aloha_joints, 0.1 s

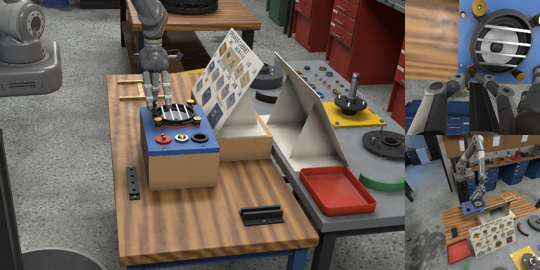R joints -52 37 -40 126 32 36 63, 463 108 1002, 0 -5 -100, -3 -100 5, 7, tips 0 -16 176, 30 124 157, 0 14 178, -30 124 157. Torso joints 918. Base. Camera 169 -1448 1694, 26 84 -47, 96 -27 5
[-0.905, 0.641, -0.694, 2.207, 0.553, 0.636, 1.108, 0.04, 0.000, -0.016, 0.176, 0.030, 0.124, 0.157, 0.000, 0.014, 0.178, -0.030, 0.124, 0.157, 0.918, 0.000, 0.000, 0.000]

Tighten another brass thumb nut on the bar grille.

[-0.778, 0.577, -0.547, 2.233, 0.453, 0.533, 0.737, 0.04, 0.000, -0.016, 0.176, 0.030, 0.124, 0.157, 0.000, 0.014, 0.178, -0.030, 0.124, 0.157, 0.919, 0.000, 0.000, 0.000]
